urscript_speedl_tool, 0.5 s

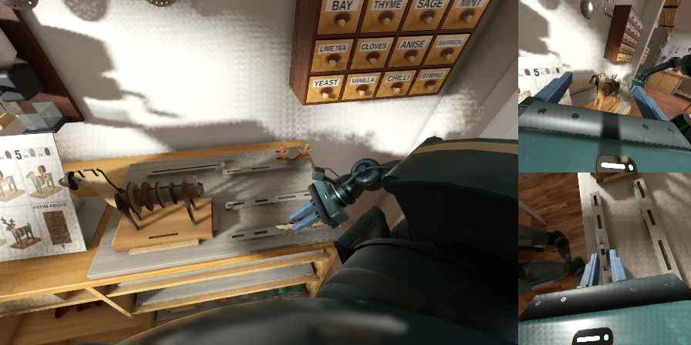R 98 488 326, -70 70 -12, -17 0 99, 20. L -490 262 173, 69 -10 72, 72 0 -69, 110. Base. Head -40 44. Camera 541, 0 69 72, 100 0 0

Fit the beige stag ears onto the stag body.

speedl(in_tool([-0.004, -0.001, 0.004, 0.00, 0.00, 0.00]), a=5) # right
rq_move(209) # right
speedl(in_tool([0.000, 0.000, 0.000, 0.00, 0.00, 0.00]), a=5) # left
rq_move(0) # left
set_base([0.000, 0.000, 0.000])
set_head([0.00, 0.00])
